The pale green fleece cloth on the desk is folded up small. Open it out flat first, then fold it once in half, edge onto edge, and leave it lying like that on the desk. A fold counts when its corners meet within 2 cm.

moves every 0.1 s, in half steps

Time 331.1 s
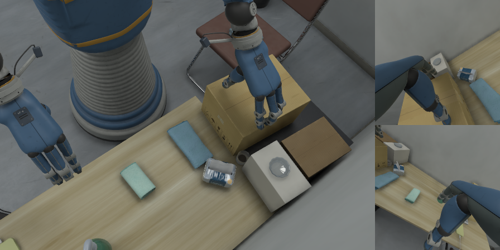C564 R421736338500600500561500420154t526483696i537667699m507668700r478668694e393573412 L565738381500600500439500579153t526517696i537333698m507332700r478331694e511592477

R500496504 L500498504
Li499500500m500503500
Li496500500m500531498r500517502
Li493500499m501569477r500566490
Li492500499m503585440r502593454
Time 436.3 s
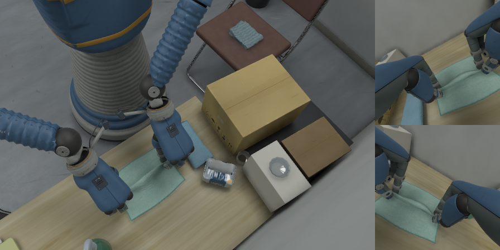C564 R464787315506600506563500422000t527559699i530584700m511570612r482565599e337684362 L502788346493600495436500577000t527441698i531414701m511431610r482435597e527651453

Rm500500495r500501496 Lt501480494m500500495r500499496
Rm500500495r500501496 Lm500500495r500499496
Rm500500495r500501496 Lm500499496r500499496
Rm500501496r500501496 Lr500498497
R499496506m500501497r500502497 L498496504m500498498r500498498
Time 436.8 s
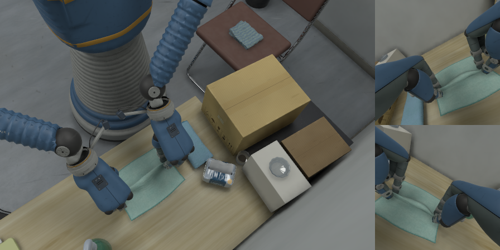C564 R464787315506600506563500422000t527559699i530584700m511570604r481566592e337684362 L502788346493600495436500577000t527441699i531414701m511430603r481433591e527651453

R499486506m500502498r500502498 L498486504m500498498r500498499
R498476504m500502498r500502499 L498476504
R498468504 L498468504
R500464504 L501466506
R500470504 L500470504
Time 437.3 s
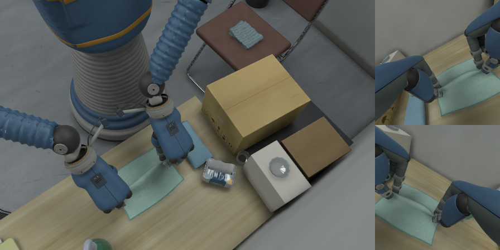C564 R463783315506600505563500422000t527559699i531584700m511572601r481569590e335681362 L501783346493600495437500577000t528441699i531414701m511428601r481431590e527647454

R500480504 L502480502
R500490502 L500490502
hold
hold
L500496504
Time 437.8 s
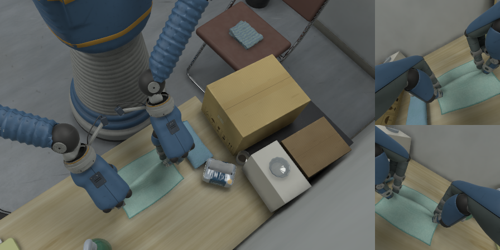C564 R463781315506600506563501422000t527559699i531584700m511572601r481569590e335680362 L501781346493600495436499577000t528441699i531414701m511428601r481431590e528646454

R500492504 L501494506
R497480508 L497482508
R491466515 L491466515
R486448521 L486448519
R482438524 L482438524
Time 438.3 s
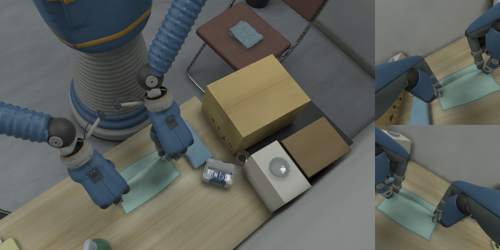C564 R462775317507600505563500422000t527559699i531584700m511572601r481569590e333678363 L500775348493600494436500577000t528441699i531414701m511428601r481431590e528641455

R484434525e480482506 L480434526
R484434525e484488505 L480434524
R486442523 L484440521
R490450519 L488452519
R493468513 L493470513
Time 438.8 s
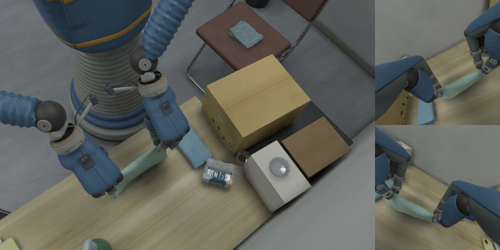C564 R458762322507600505563500422000t527559699i531584700m511572601r481569590e326674365 L496762353493600494436500577000t528441699i531414701m511428601r481431590e528630459

L499484506
hold
hold
hold
hold
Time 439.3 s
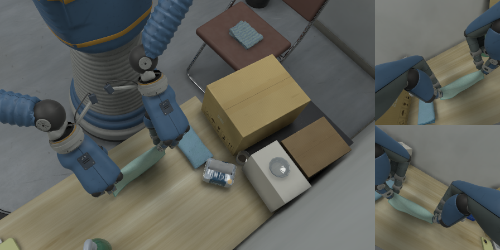C564 R458762322506600506563501422000t527559699i531584700m511572601r481569590e326673365 L496762353493600495436500577000t528441699i531414701m511428601r481431590e528629459

hold
hold
hold
R500496502
hold
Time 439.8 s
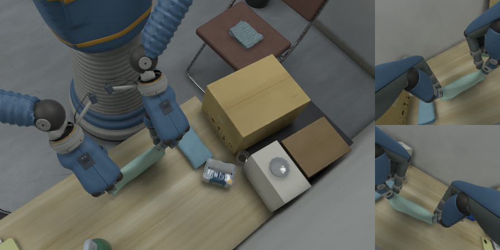C564 R458761322506600506563501422000t527559699i531584700m511572601r481569590e326673365 L496762353493600495437500577000t528441699i531414701m511428601r481431590e528629459

hold
hold
hold
hold
hold
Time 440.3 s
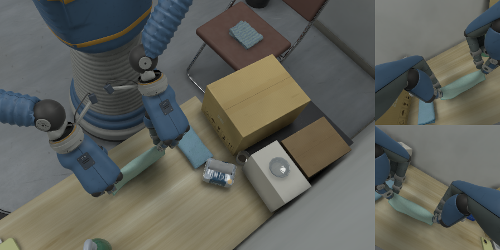C564 R458761322506600506563500422000t527559699i531584700m511572601r481569590e326673365 L496762353493600495436500577000t528441699i531414701m511428601r481431590e528629459

hold
hold
hold
hold
hold
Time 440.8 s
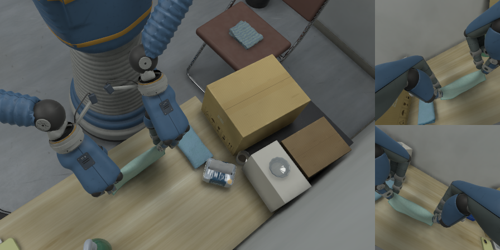C564 R458761322506600506563500422000t527559699i531584700m511572601r481569590e326673365 L496762353493600495436500577000t528441699i531414701m511428601r481431590e528629459

hold
hold
R506508498 L504510498
R511522491 L511522491
R518536480 L518538480
R524542474 L526542474
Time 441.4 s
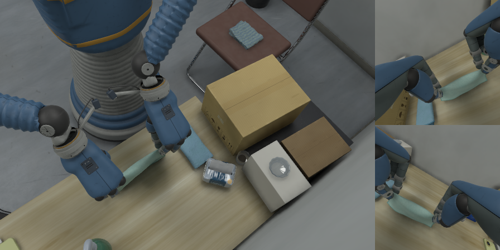C564 R460766319506600506563501423000t527559699i531584700m511572601r481569590e329675364 L498767350493600495436499577000t528441699i531414701m511428601r481431590e528633458

R527542468 L529542467
R531540467 L531538465
R533536463 L533536465
R533534463 L533534465
R533534463e553526487 L531534463
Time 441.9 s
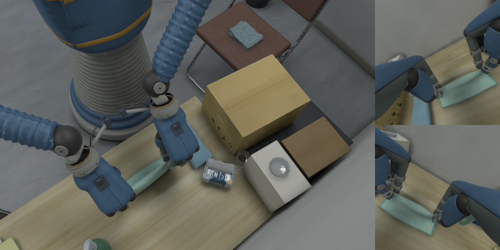C564 R468776311506600507563502423000t527559699i531584700m511572601r481569590e339678361 L505776342493600496437498577000t528441699i531414701m511428601r481431590e528644455

R531534463e551530490 L531534463
R531532465e549530492 L531532465
R529530465 L531530467
R526524472 L528524472
R522520476 L522520476
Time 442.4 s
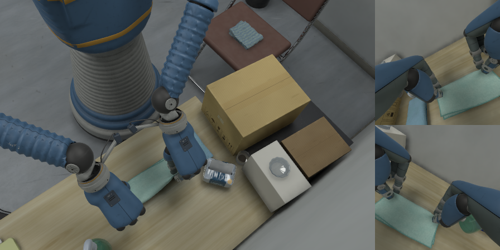C564 R474784302505600507563502423000t527559699i531584700m511572601r481569590e349682359 L512784333492600496437498577000t528441699i531414701m511428601r481431590e527656452

R513510487 L513510487
hold
R500496502
hold
hold
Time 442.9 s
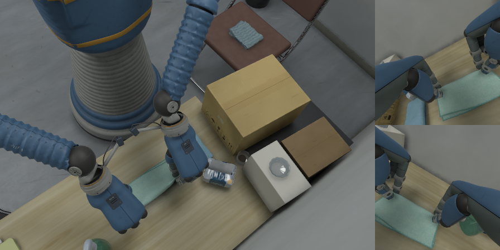C564 R475785301506600506563501422000t527559699i531584700m511572601r481569590e351683358 L513785332493600495437499577000t528441699i531414701m511428601r481431590e527658452

hold
hold
L500496504
L500496504
R500498502
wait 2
R500496504
hold
Rt501519494i503484495m500499502r500500501 Lt501483494i502517494m500500502r500500501
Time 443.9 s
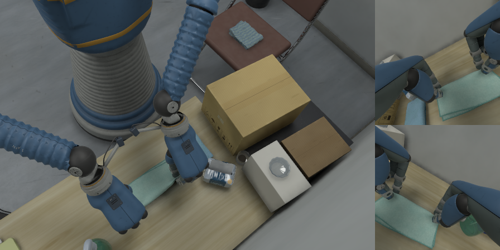C564 R476786301506600506563501422000t527559699i531584700m511572601r481569590e351683358 L513786332493600495437499577000t528441699i531414701m511428601r481431590e527658452

Rt500504497i500501499m500498508r500497507 Lt500498497i499501498m500502508r500503507
Rt499487499i497520501m500501511r500496512 Lt499514499i496481500m500499511r500504512
Rt499481499i496525501m500499514r500500511 Lt499520500i496476500m500501514r500500511
Rt500480500i497526500m499499511r500499509 Lt499520501i496473500m500501511r500501509
Rt500490500i498514498m499500504r500499506 Lt500510501i499490499
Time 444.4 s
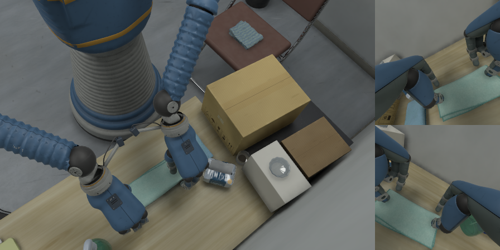C564 R476785301506600506563500422021t526542698i528607701m511570617r481566603e351683358 L513786332493600495437499577022t526458698i527391701m511430617r482434603e527658452

Ri500504498m500500502r500498503 Lt500502500r500502503
Ri500500499
Rm500499502 Li500501500
Li500501500
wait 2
R500480502 L500480502
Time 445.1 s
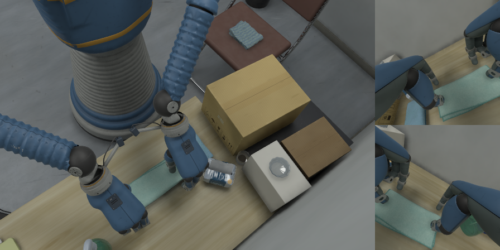C564 R476785301506600506563501422026t526539698i528611700m511570620r481565606e351683358 L513785332493600495437499577025t526461698i528389700m511430619r482436606e527658452

R502460500 L502460502
R500440502 L502440502
R497430506e498482498 L499430508
R484424521e482482502 L488422523
R471416535 L477416542
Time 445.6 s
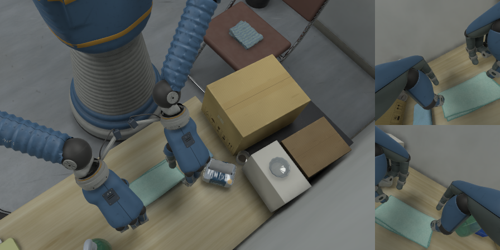C564 R474772302506600505563500422026t526539698i528611700m511570620r481565606e348679358 L512772333493600494436500577025t526461698i528389700m511430619r482436606e528649454

R456410550 L467410559
R447408559 L460408570
R445410561 L460410572
R449418557 L462416567
R460434546e463484513 L468434553
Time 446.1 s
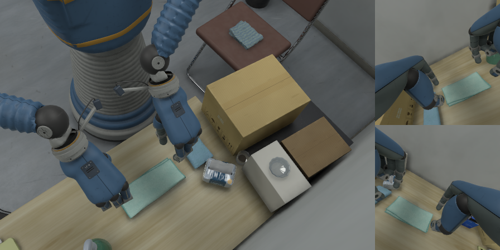C564 R463752314507600504563498422026t526539698i528611700m511570620r482565606e332670363 L503752347494600492436502577025t526461698i528389700m511430619r482436606e531627462

R471452535 L479452540
R484474519 L488476523
R495488508 L495488510
hold
hold
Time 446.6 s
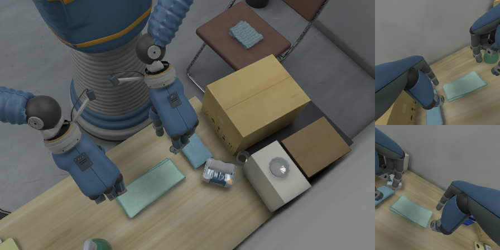C564 R460748317506600505563500422026t526539698i528611700m511570620r482565606e327669364 L501748351493600495436500577025t526461698i528389700m511430619r482436606e531622464

hold
hold
hold
R500496504
R500496504
